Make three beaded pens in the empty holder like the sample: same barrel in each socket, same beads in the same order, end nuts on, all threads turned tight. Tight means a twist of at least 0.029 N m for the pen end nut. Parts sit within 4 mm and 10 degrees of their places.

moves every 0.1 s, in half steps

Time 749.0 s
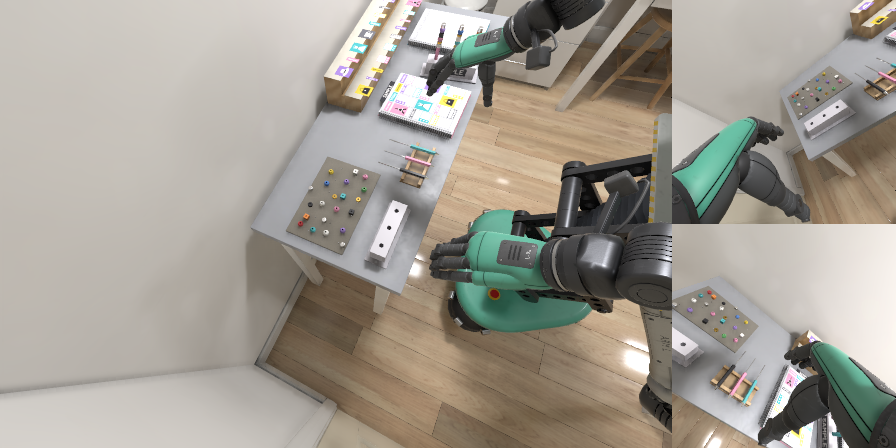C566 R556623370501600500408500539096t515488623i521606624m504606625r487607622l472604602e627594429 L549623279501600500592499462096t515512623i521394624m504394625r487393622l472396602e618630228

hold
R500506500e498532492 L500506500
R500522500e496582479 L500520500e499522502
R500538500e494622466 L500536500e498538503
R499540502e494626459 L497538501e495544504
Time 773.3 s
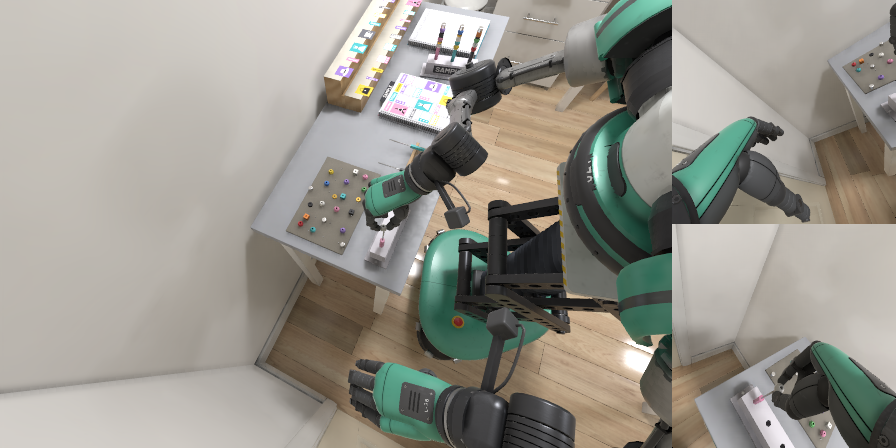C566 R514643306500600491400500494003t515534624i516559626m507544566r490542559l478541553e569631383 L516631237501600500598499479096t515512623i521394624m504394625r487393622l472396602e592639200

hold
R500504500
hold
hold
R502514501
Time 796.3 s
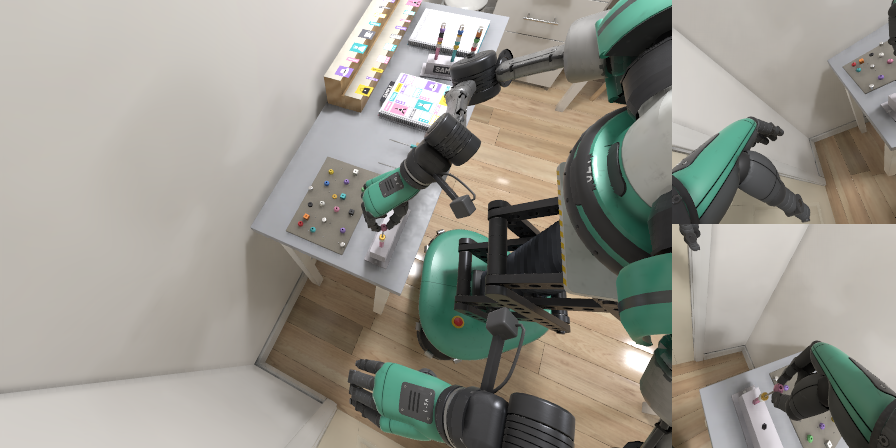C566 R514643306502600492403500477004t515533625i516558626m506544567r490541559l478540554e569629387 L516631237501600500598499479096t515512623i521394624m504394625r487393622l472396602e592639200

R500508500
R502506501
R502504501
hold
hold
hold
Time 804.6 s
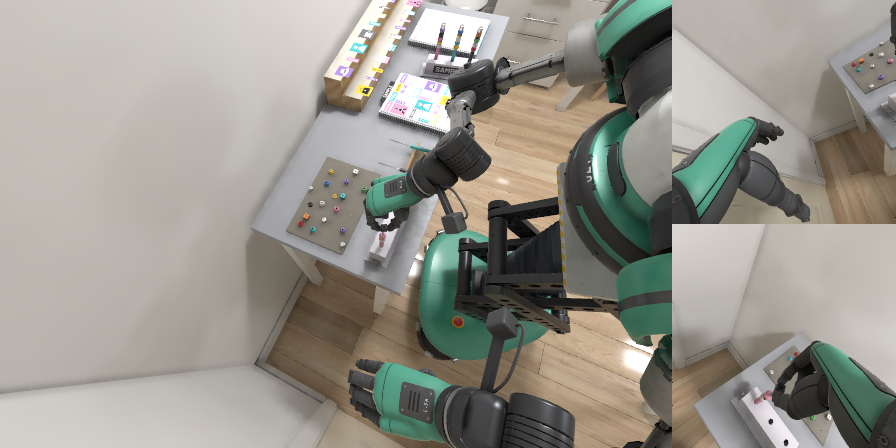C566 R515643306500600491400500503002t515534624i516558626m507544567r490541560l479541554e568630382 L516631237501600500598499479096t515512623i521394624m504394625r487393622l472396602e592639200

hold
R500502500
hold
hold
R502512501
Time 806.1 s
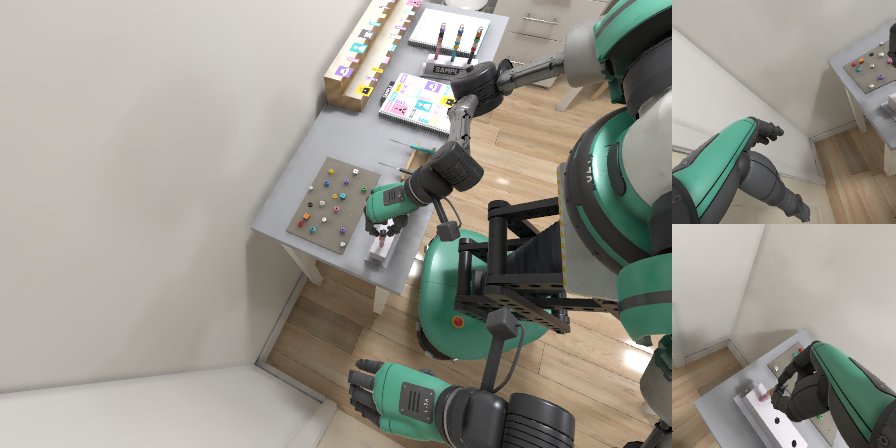C566 R515650306500600491400500503007t515531624i516562626m507544567r491541560l479541554e570633383 L516631237501600500598499479096t515512623i521394624m504394625r487393622l472396602e592639200

R500490500t500498500m500498504r500498503l500499502
R500474500m500498504r500498503
R495456504500502500500t500499500i500501500m500500502r500500502l500500502
R483444513500504500500m500500502r500500502l500500502e476472497
R462464529500508500500
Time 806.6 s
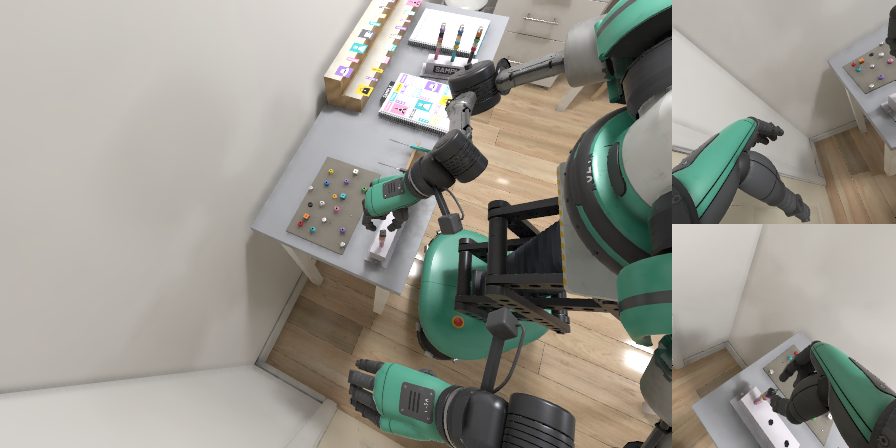C566 R513643307499600491400500504011t515528624i515565626m507542571r491540564l478540557e567630382 L516631237501600500598499479096t515512623i521394624m504394625r487393622l472396602e592639200

R439504543500512500500m499501502r500500502l500500502
R432548548500514500500
R439572543500512500500t500501500l500499502
R450586538500508500500m500501501
R453588532500506500500
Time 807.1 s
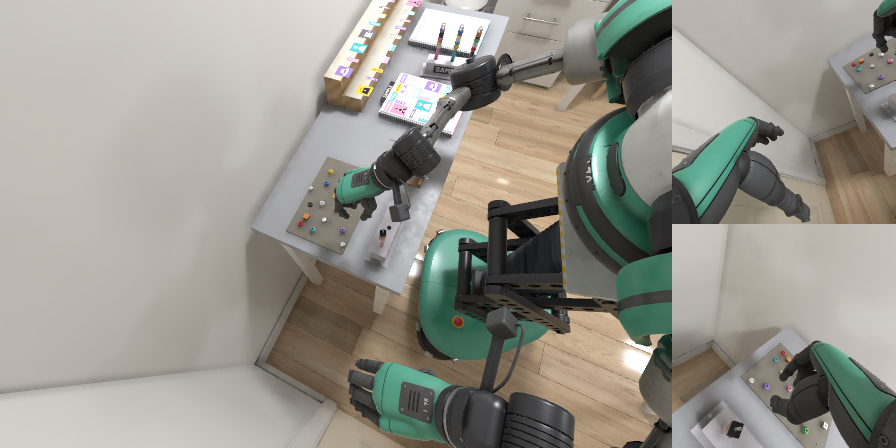C566 R499654317500600491401501514012t515528624i515566626m506543573r491540566l478539559e570631386 L515631237501600500598499479096t515512623i521394624m504394625r487393622l472396602e591639200

R460584528e518514508
R472574520501504503500m500500501e515512506
R486562512
R495550504
R500534500
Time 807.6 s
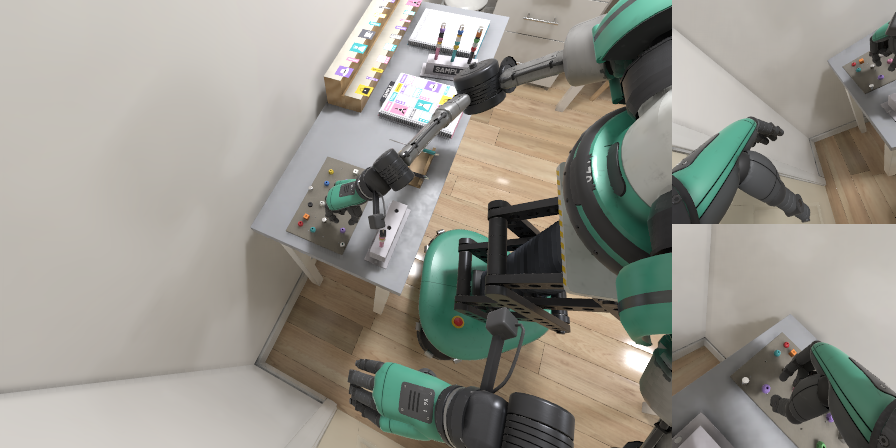C566 R492671322499600492401500516012t515528624i515566626m506543574r491540566l478539560e573634386 L516631237501600500598499479096t515512623i521394624m504394625r487393622l472396602e592639200

R500516500
R500504500
hold
hold
R497506493
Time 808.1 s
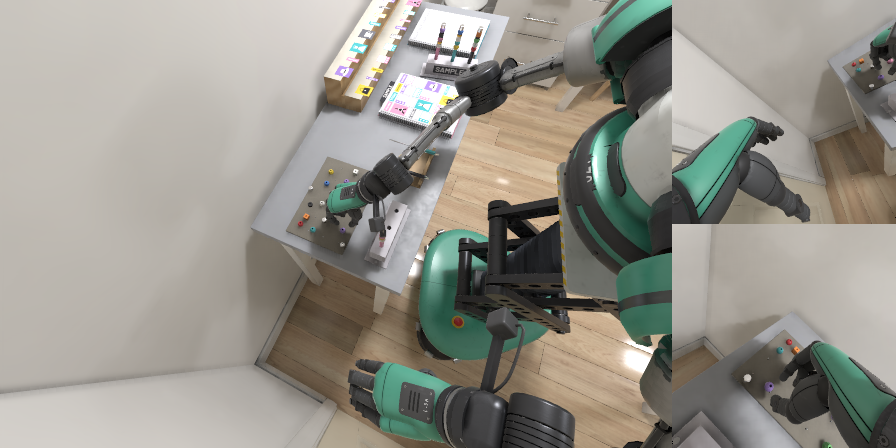C566 R492674322498600492401500516012t515528624i515566626m506543574r491540566l478539560e574635386 L516631237501600500598499479096t515512623i521394624m504394625r487393622l472396602e592639200

R494514487
R494520487
R495520492
R499518495
R501516498t500503500i500496500
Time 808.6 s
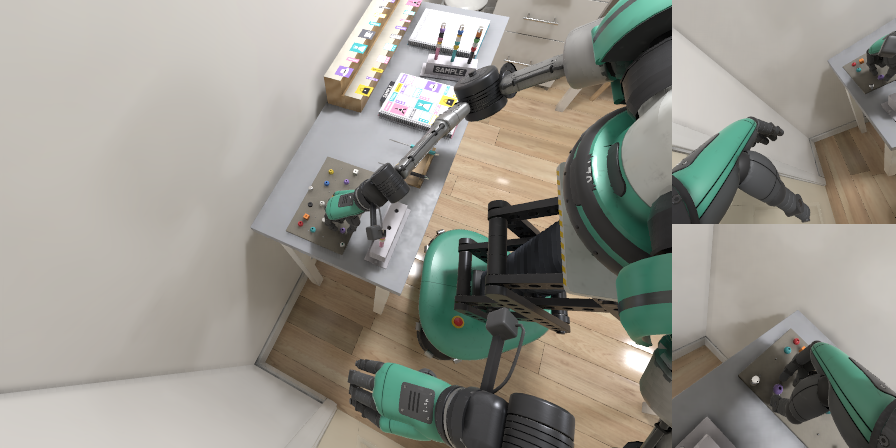C566 R491679319498600492401500516012t515528624i515566626m506543574r491540566l478539560e573636383 L516631237501600500598499479096t515512623i521394624m504394625r487393622l472396602e592639200

R502512501t500505500i501494500
R499508502i501493500
Rt500505500i501493500
Rt500504500i501493500
Rt499502500
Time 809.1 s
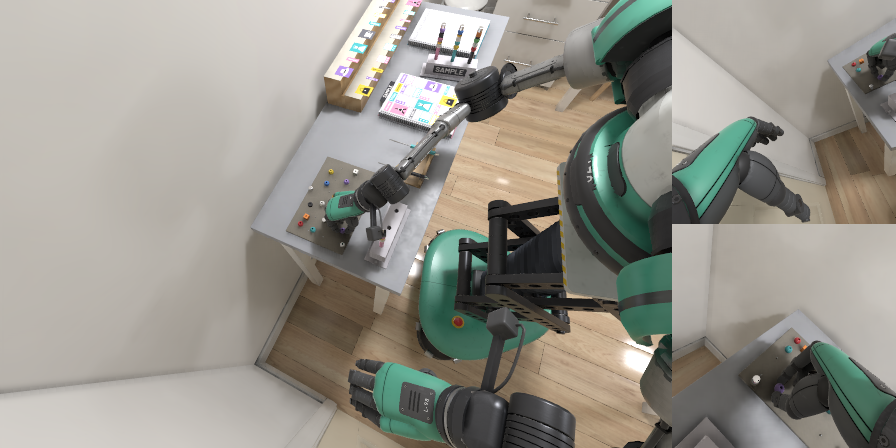C566 R491679320498600492401499516003t515533625i516559627m506543574r491540566l478539560e574636383 L516631237501600500598499479096t515512623i521394624m504394625r487393622l472396602e592639200

R503504499t500504499i501493498m500500499l501500499
Rt501506498i501492497m500500497r500500498l501500497
Rt501509498i501492497r500500497
Ri501491498m500500497
Ri501491498m500500497r500500497l500500498
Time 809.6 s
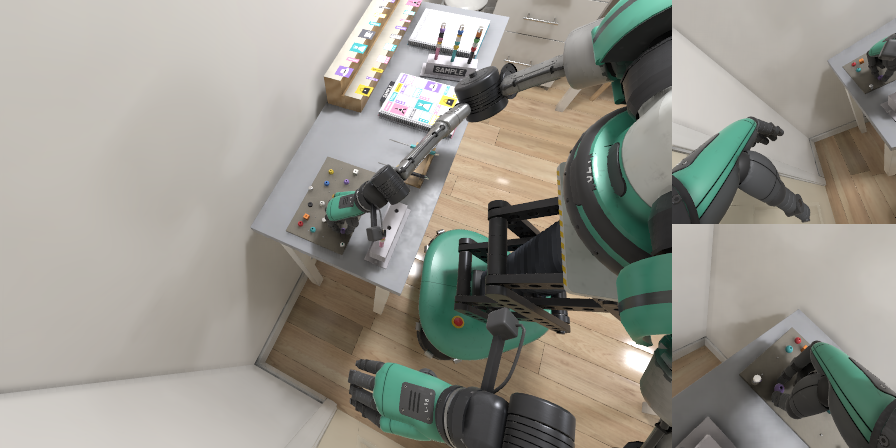C566 R491679319498600492401499516002t515534625i516558627m506543571r491540563l479539557e574637383 L516631237501600500598499479096t515512623i521394624m504394625r487393622l472396602e592639200

R502500501m500500497l500500498
R502488501
R502472501i501491497m500500497r499501498l500501498
R507452497500498500500
R517440491498496499500e489482510
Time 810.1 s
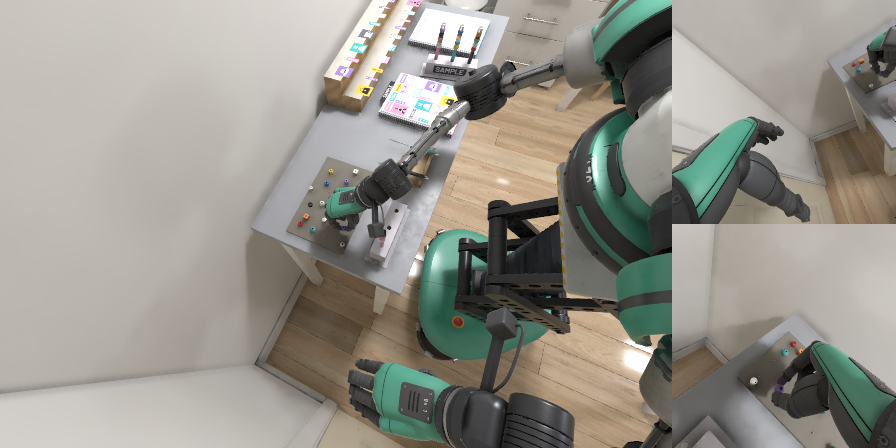C566 R492673319498600491401500516002t515533625i516558626m506544567r490540560l479540554e573636384 L515631237501600500598499479096t515512623i521394624m504394625r487393622l472396602e591639200

R528426484498494499500
R536414479500494500500m500501499r500501499
R542410476500492500500
R543408474501492498500
R542408476501492498500
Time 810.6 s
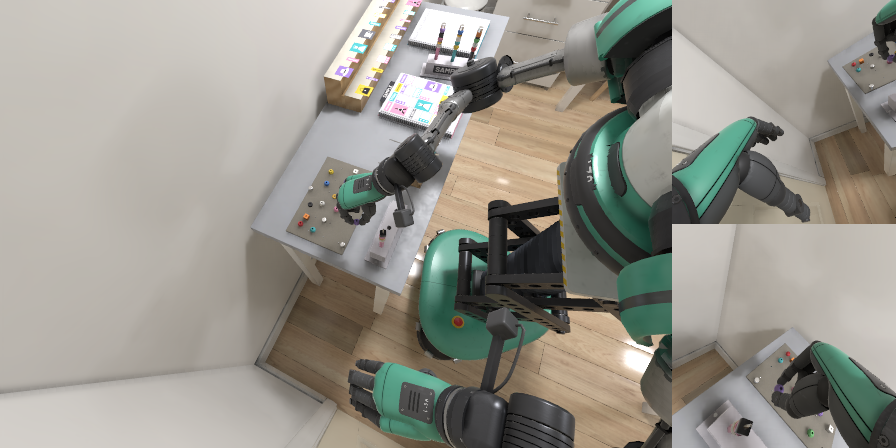C566 R501651314499600491400500510003t515533625i516558626m506545566r490541559l479540554e570631385 L516631237501600500598499479096t515512623i521394624m504394625r487393622l472396602e592639200

R543410474501492498500e474474489
R550426471500492500500e478478489
R554448467500492500500
R549478473501494498500
R532502482501496498500
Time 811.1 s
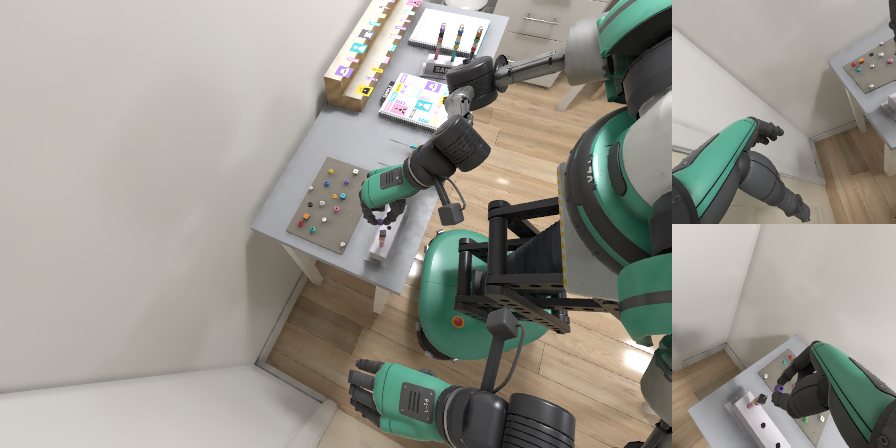C566 R513638307499600491400500504003t515533625i516558626m506545566r490541559l479540554e566627382 L516631237501600500598499479096t515512623i521394624m504394625r487393622l472396602e592639200

R515518490
R505522496
hold
R502506501
hold
R500500500
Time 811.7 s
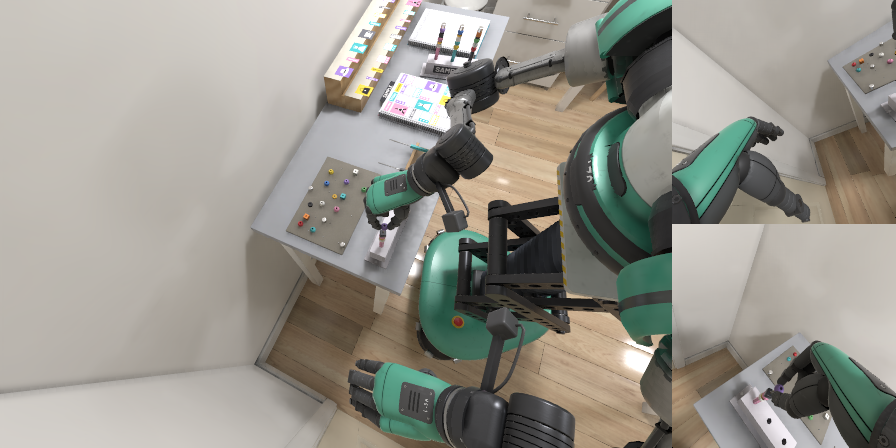C566 R515641306500600491400500503003t515533625i516558626m506545566r490541559l479540554e567629382 L516631237501600500598499479096t515512623i521394624m504394625r487393622l472396602e592639200

hold
hold
R500498500
hold
R498498499
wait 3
R502502501
R501506503
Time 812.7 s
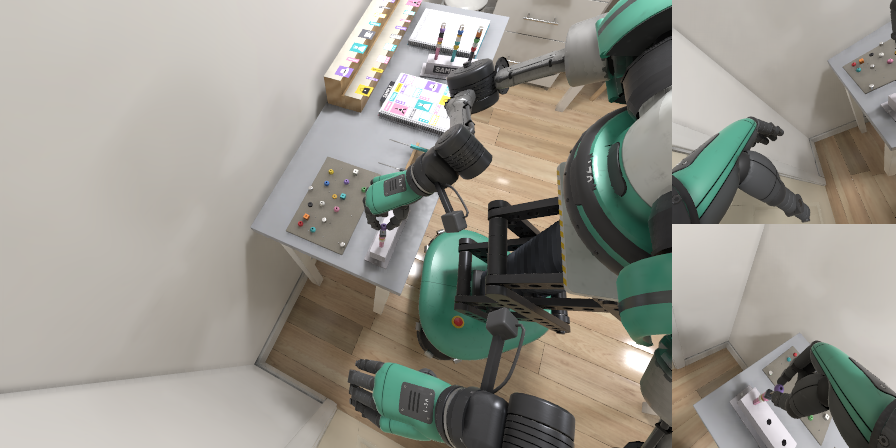C566 R514641306500600491400500503003t515533625i516558626m506545566r490541559l479540554e567629381 L516631237501600500598499479096t515512623i521394624m504394625r487393622l472396602e592639200

R499508502
R499508502
R500508500
R500508500
hold
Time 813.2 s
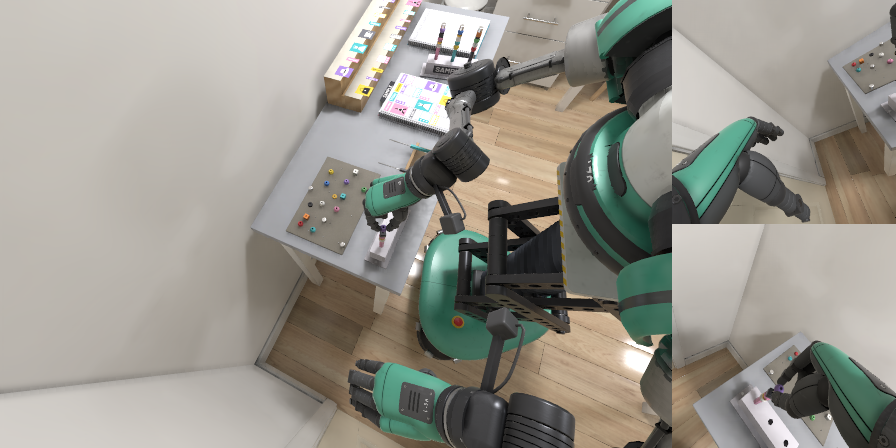C566 R514643306500600491400500503003t515533625i516558626m506545566r490541559l479540554e568630382 L516631237501600500598499479096t515512623i521394624m504394625r487393622l472396602e592639200

hold
R502500501
hold
R500502500
R500510500
R501520498t500507498i501494498
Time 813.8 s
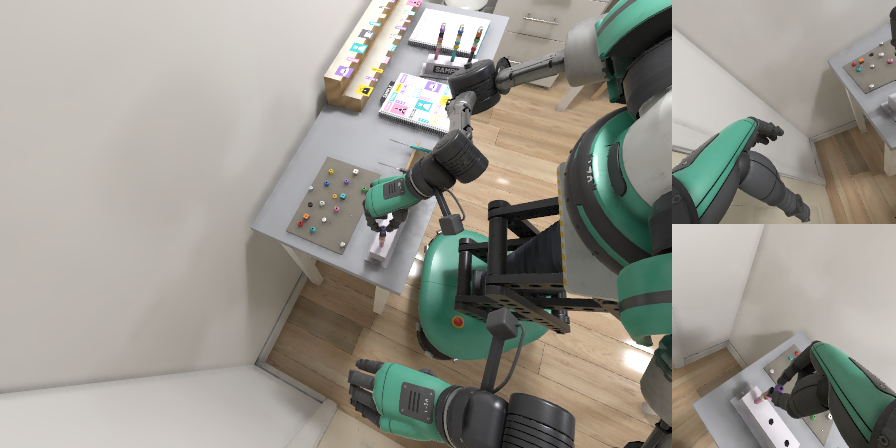C566 R514645306500600491400500503003t515533625i516558626m506545566r490541559l479540554e568630382 L516631237501600500598499479096t515512623i521394624m504394625r487393622l472396602e592639200

R501518498t500502499i500498499
Rt500499500i500501500
Rt500499500i500501500
R500500500t500498500i500502500
Rt500498500i499502500
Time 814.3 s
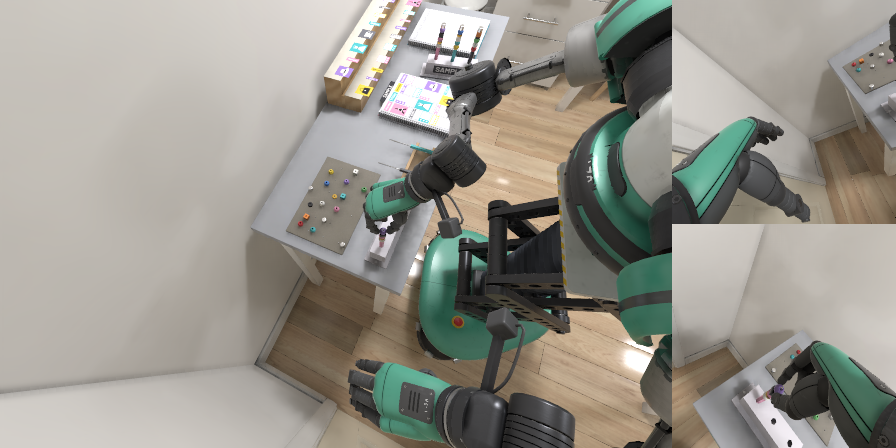C566 R514647306500600491400500503006t515531625i516560626m506545566r490541559l479540554e569631382 L516631237501600500598499479096t515512623i521394624m504394625r487393622l472396602e592639200

Rt500495500i499507500m500500501r500500501l500500501
Rt500494499i499507499m500498504r500500502l500499502
R500498500t500497499m500499505l501498503
R500484500i500502499m500501504r500500502l501498503
R501468503t500503500i500498500m500500505r500499505l500500504
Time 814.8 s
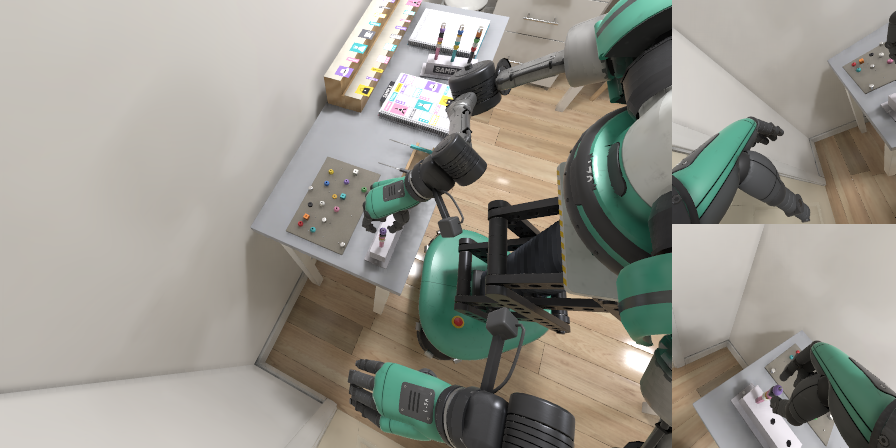C566 R514645306500600491400500503014t515527624i515566625m506544571r490541562l479538557e569631382 L516631237501600500598499479096t515512623i521394624m504394625r487393622l472396602e592639200

R507464520498492496500t501506499i501494499m500500503r500499504
R515476546497482489500t500501500i500499500m500499503r500500504l500501502
R522496569496474484500t500502500i500498500m500500501r500500501
R525516583498470480500t500504499i500496499m500500498r500501498l501500498e546500579
R528528586496466479500t500499500i500499500m499500500r499500500l501500500e556498582
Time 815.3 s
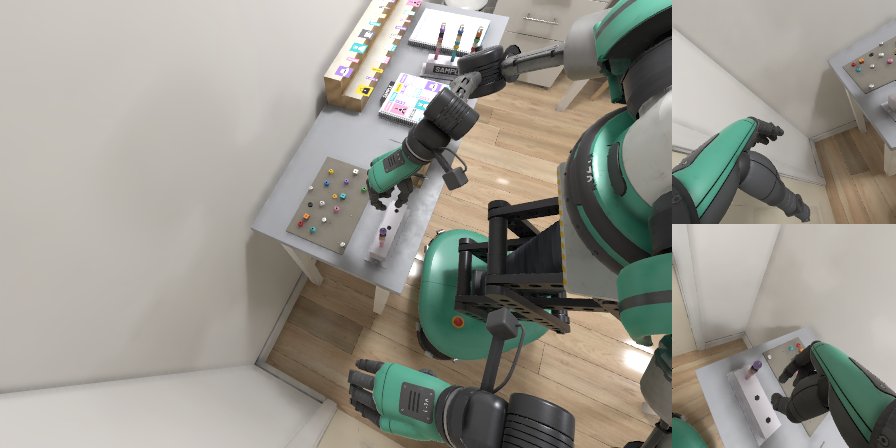C566 R519643320513599490402512484006t515532624i515561625m507543573r490541565l479539558e574630393 L516631237501600500598499479096t515512623i521394624m504394625r487393622l472396602e592639200

R528530586496466479500t500499500i500501500m500500501r500500501l500500501
R526530585496466479500
R526530585496466479500
R526530585494468478500
R528530586494468478500
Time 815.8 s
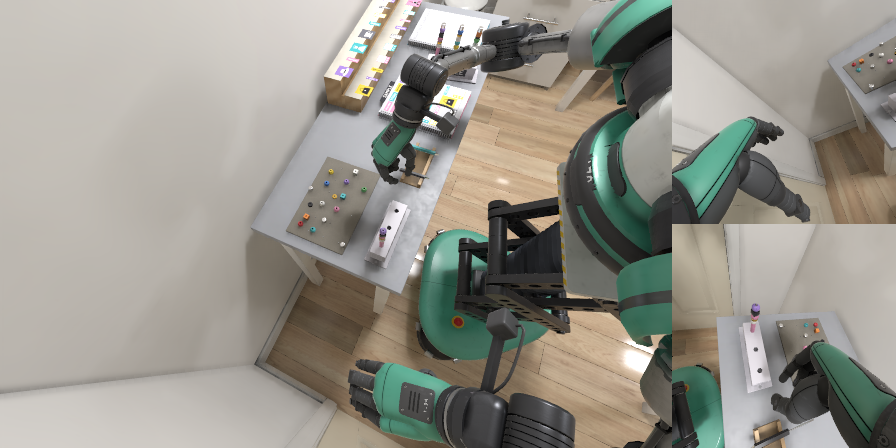C566 R528651342534594493415527456008t515530624i515563625m507543575r490540566l478539560e588628410 L516631237501600500598499479096t515512623i521394624m504394625r487393622l472396602e592639200

R528530586496466479500
R528532586496466479500
R527532584497466477500
R527530584496466479500
R527530584496466479500
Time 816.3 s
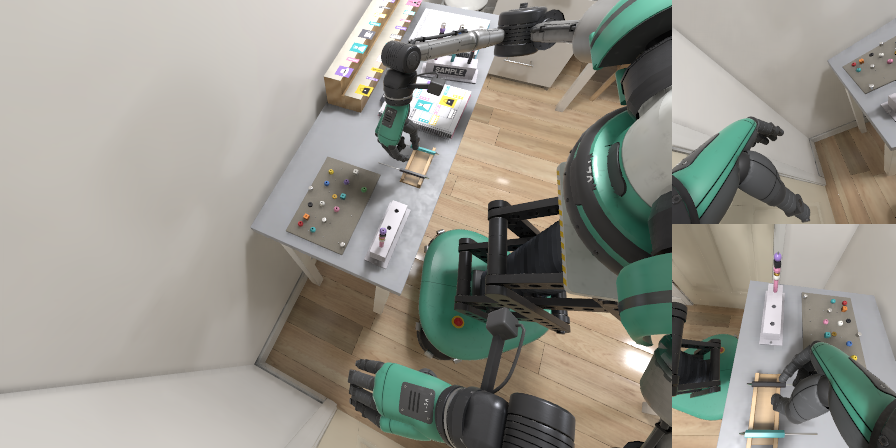C566 R536658364552586502438539432008t515530624i515563625m507543575r490540566l478539560e597625417 L516631237501600500598499479096t515512623i521394624m504394625r487393622l472396602e592639200

R527532584496466479500
R523536567499472483500
R518540552498478487500
R510544529500488493500
R505542512
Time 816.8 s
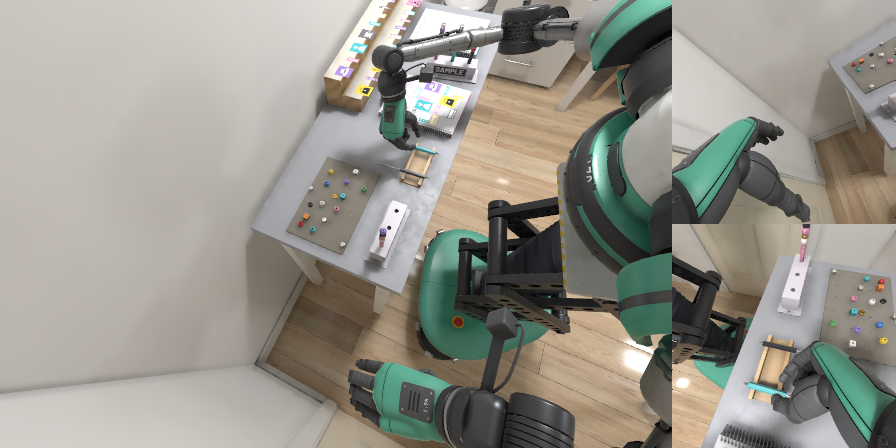C566 R541668378560579510457543421008t515530624i515563625m507543575r490540566l478539560e599624418 L516631237501600500598499479096t515512623i521394624m504394625r487393622l472396602e592639200

R500530500
hold
hold
hold
R509508501500498500500
R516516500
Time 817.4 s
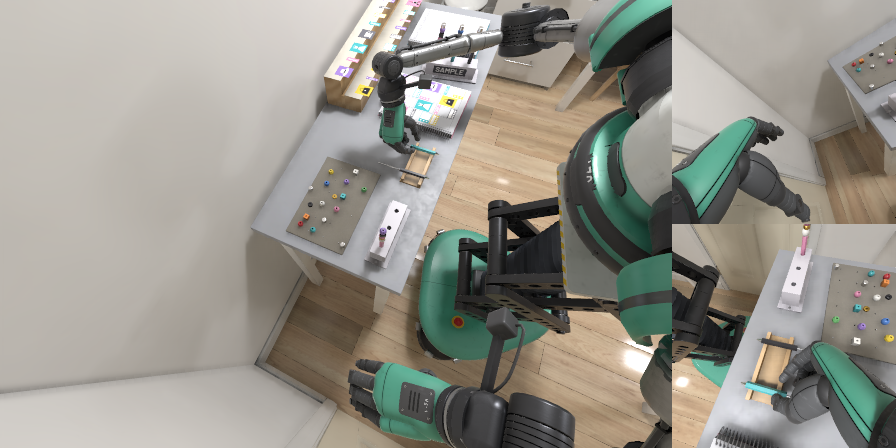C566 R541671378560579511457544421008t515530624i515563625m507543575r490540566l478539560e600625418 L516631237501600500598499479096t515512623i521394624m504394625r487393622l472396602e592639200

R521522501
R519520500t500502500i500498500
R518520501t500504500i500496500
R513518501
Rt500503500i501496500
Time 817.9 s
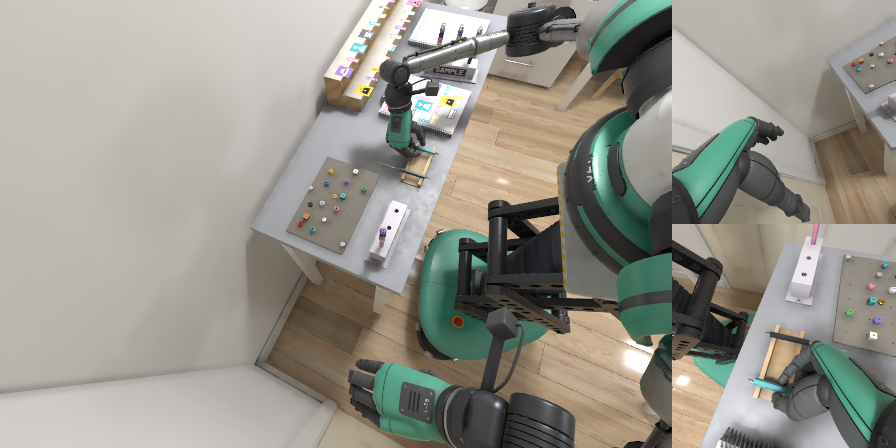C566 R546677378560579511457544421004t515533624i516560625m507543575r490540566l478539560e604626419 L516631237501600500598499479096t515512623i521394624m504394625r487393622l472396602e592639200

Rt500503500i501496500
Ri501496500
Rt500503500i500495500
Rt500501500i500498499m500500499
R502500501t500506498i500494497m500500497r500500498l501500498
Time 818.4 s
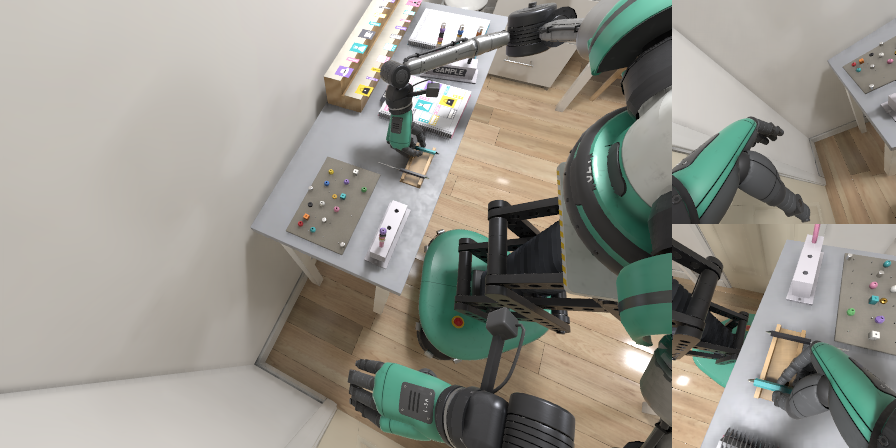C566 R546677378560579511457544421001t515534624i516557626m507543575r490540566l478539560e604626419 L516631237501600500598499479096t515512623i521394624m504394625r487393622l472396602e592639200

Rr500500497l501500497
Rt501508498i501493498m500500497
R500496500t501508498m500500497r500500497l501500497
R500482500i501492498m500500497r500500497
R498466499500498500500m500500497l500500498
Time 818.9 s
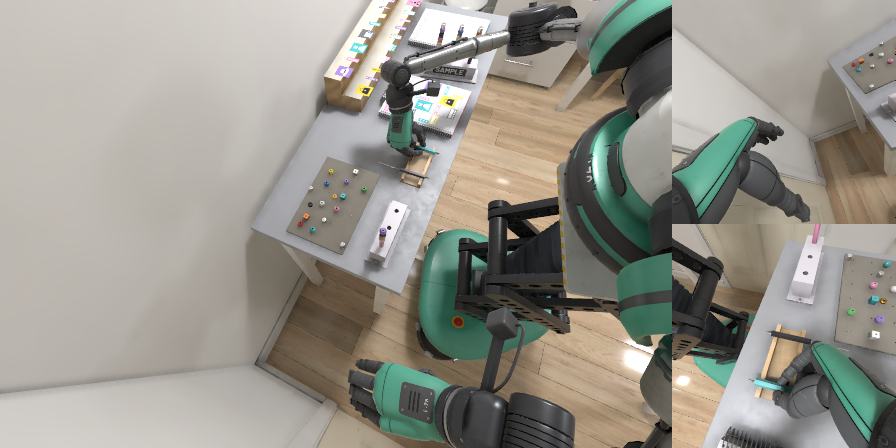C566 R546676378560579511457544421000t515536624i516556625m507544570r490540562l479539556e604626419 L516631237501600500598499479096t515512623i521394624m504394625r487393622l472396602e592639200

R497456493499494506500m500500497r500500497l500500498
R497456486496490511500
R495464476493486519500m500500497r500500497l500501498
R494474471490482524500
R493480465490480529500m500500497r500501498l500501498
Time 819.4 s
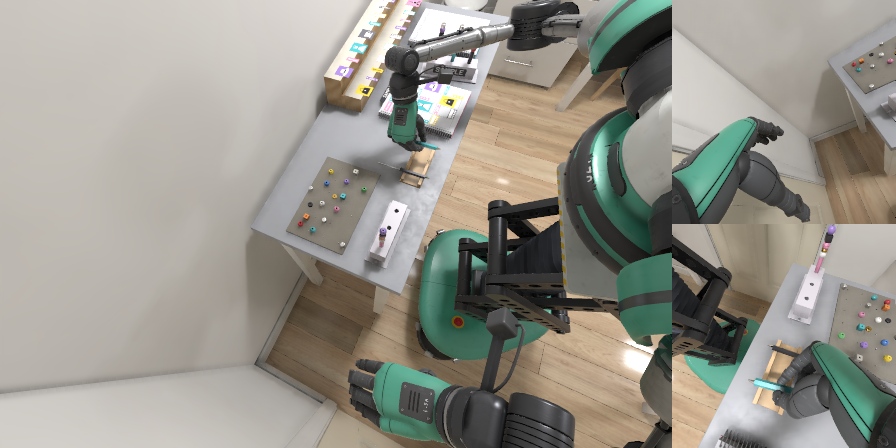C566 R544667374548587513460535415000t515536624i516556625m507544566r491540558l479540553e605624421 L516631237501600500598499479096t515512623i521394624m504394625r487393622l472396602e592639200

R491482464490478529500
R491484464489478531500
R492486467487478530500m500501498r499501499l500501499
R492486467487478530500
R492484467489478531500
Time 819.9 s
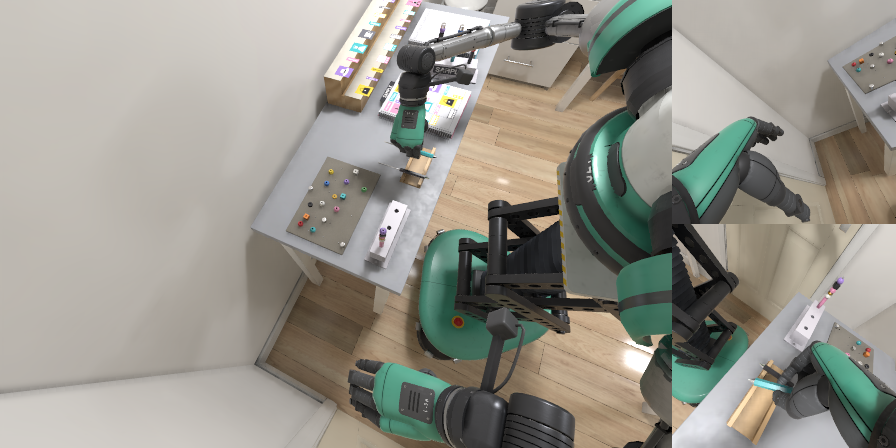C566 R541663365521597511471517406000t515536624i516556625m507545563r490541557l478541551e608624421 L516631237501600500598499479096t515512623i521394624m504394625r487393622l472396602e592639200

R493484465490478529500t501508497r500501499
R492486467490478529500
R490486466489478531500
R492486467489478531500
R491486469489478531500
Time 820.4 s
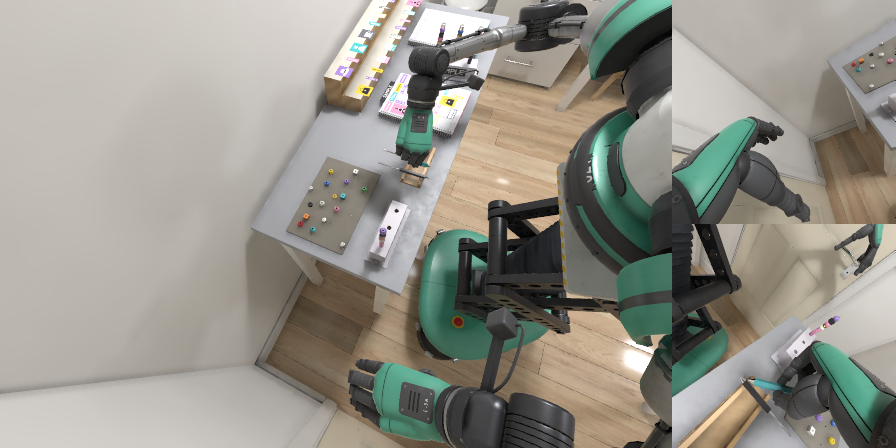C566 R537660356493600503488503401000t515536624i516556625m507545563r490542556l478541551e610625421 L516631237501600500598499479096t515512623i521394624m504394625r487393622l472396602e592639200

R491488469489478531500
R492488467489478531500
R492488467489478531500
R491486469489478531500
R491488469489478531500e507506497
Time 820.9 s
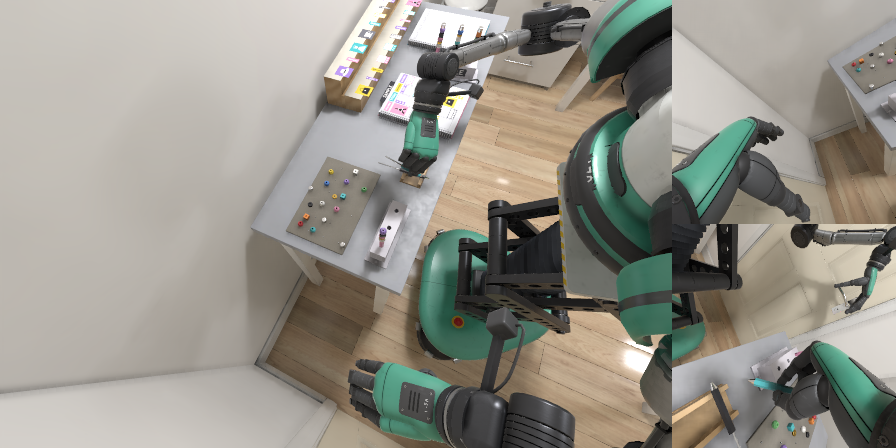C566 R534656347467594490509493401000t515536624i516556625m507545563r490542556l478541551e613627420 L516631237501600500598499479096t515512623i521394624m504394625r487393622l472396602e592639200

R489488468487478530500
R490490466490478529500
R488492465490478529500
R487496462489478531500
R486498461489478531500
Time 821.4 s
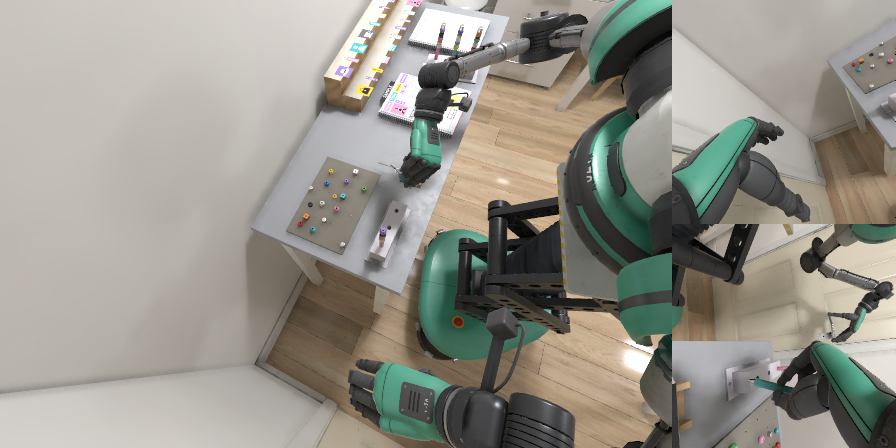C566 R530654338448581473530489405000t515536624i516556625m507545563r490542556l478541551e613631417 L516631237501600500598499479096t515512623i521394624m504394625r487393622l472396602e592639200

R484500460489478531500
R483504455489478531500
R480508451489478531500
R480514448489478531500
R478516447490478529500
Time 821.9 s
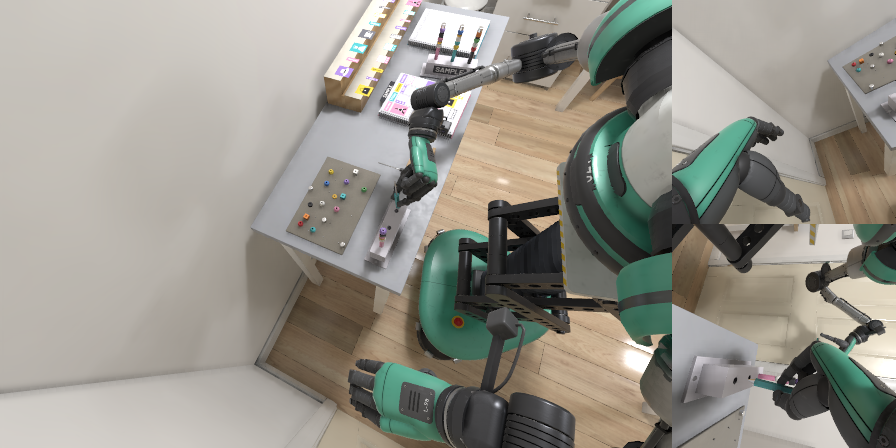C566 R525655325435562455551491415000t515536624i516556625m507545563r490542556l478541551e610639410 L516631237501600500598499479096t515512623i521394624m504394625r487393622l472396602e592639200

R481514454490482524500
R485510466493486519500
R492506482
R497502493500498504500
R500500500
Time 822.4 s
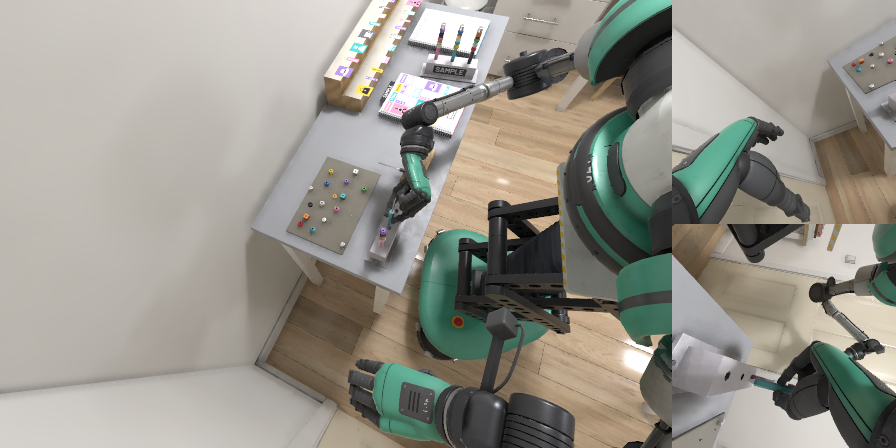C566 R521657317433550445561495421000t515536624i516556625m507545563r490542556l478541551e607644403 L516631237501600500598499479096t515512623i521394624m504394625r487393622l472396602e592639200

hold
R502498501
hold
R500502500499500497500
R501510498496500495500
R501516498496500495500
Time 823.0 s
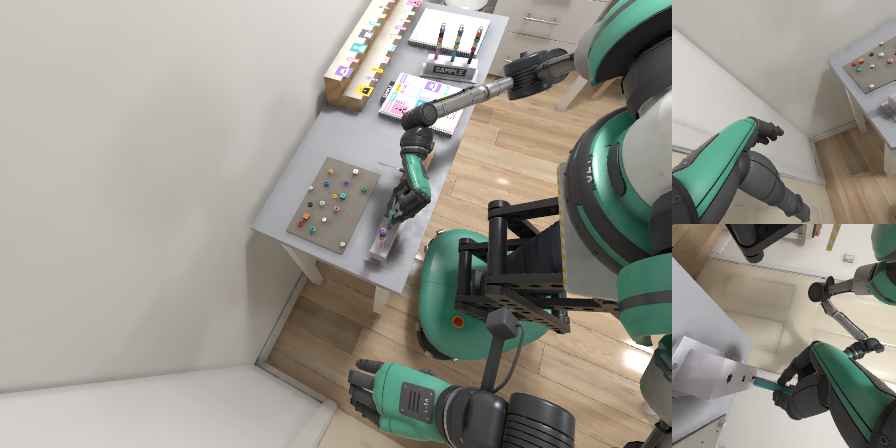C566 R521658317434550445560492421000t515536624i516556625m507545563r490542556l478541551e607644403 L516631237501600500598499479096t515512623i521394624m504394625r487393622l472396602e592639200

R500518500
R500516500
R500516500
R500514500
R500512500
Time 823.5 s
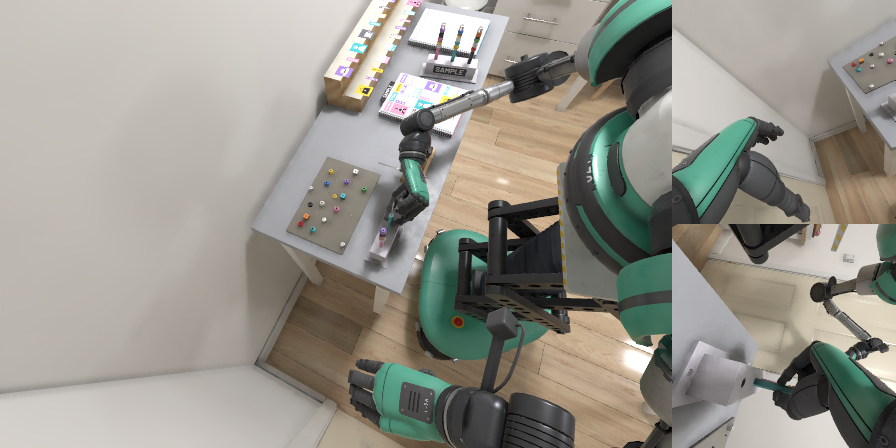C566 R521662317434551444560492421000t515536624i516556625m507545563r490542556l478541551e608645402 L516631237501600500598499479096t515512623i521394624m504394625r487393622l472396602e592639200

R502508501
R502508501
hold
hold
R500500500501500498500
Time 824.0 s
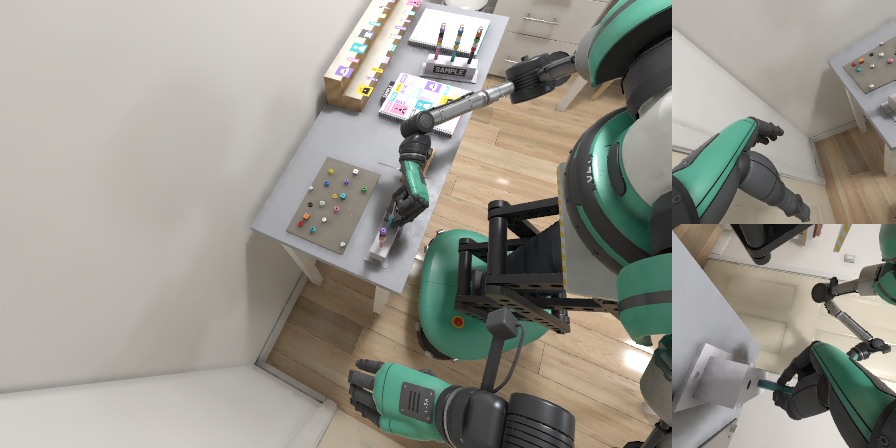C566 R522664317434551444560492421000t515536624i516556625m507545563r490542556l478541551e609645402 L516631237501600500598499479096t515512623i521394624m504394625r487393622l472396602e592639200

hold
hold
hold
R500506500
R500516500
R500524500
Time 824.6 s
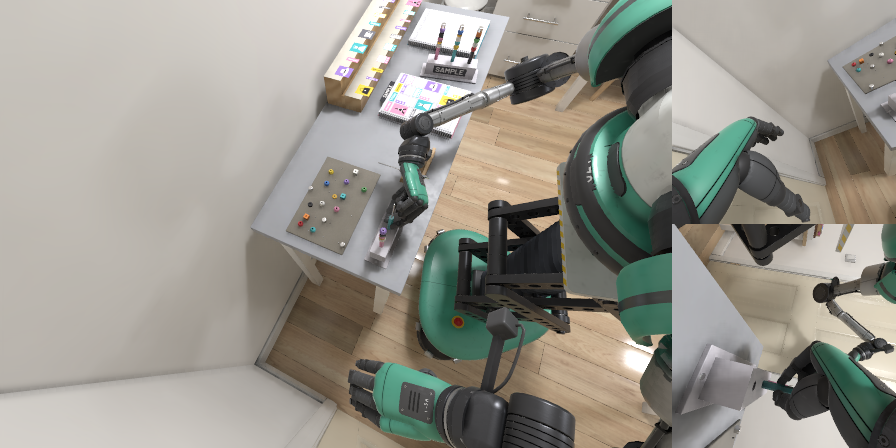C566 R522666317434551445560492421000t515536624i516556625m507545563r490542556l478541551e609645401 L516631237501600500598499479096t515512623i521394624m504394625r487393622l472396602e592639200

R500524500
R500522500
R500518500
R500510500
Rt501506499i501494498r500501500
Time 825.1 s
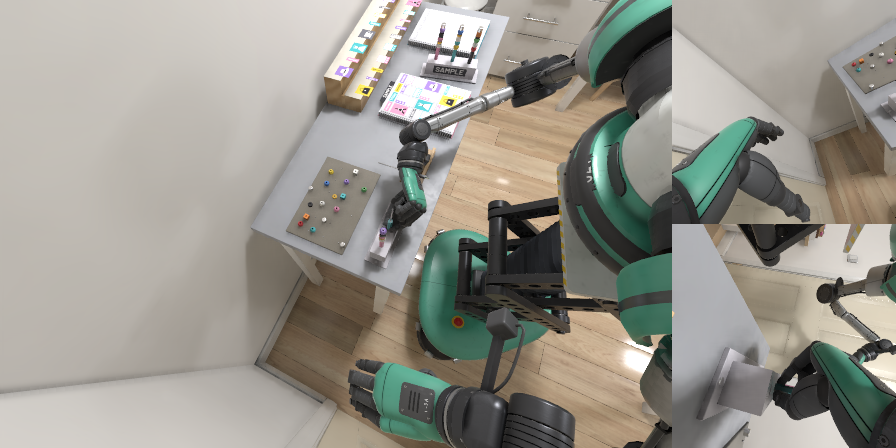C566 R521670317434551444560492421000t515536624i516556625m507545563r490542556l478541551e609647400 L516631237501600500598499479096t515512623i521394624m504394625r487393622l472396602e592639200

Rt500502500i500498500
Rt500499500i500501500r500499500
Ri500501500r500499500
Rt501498499i500502499
Rt501497500i500502500
Rt501493500i499508499m500500502r500500501l500499501
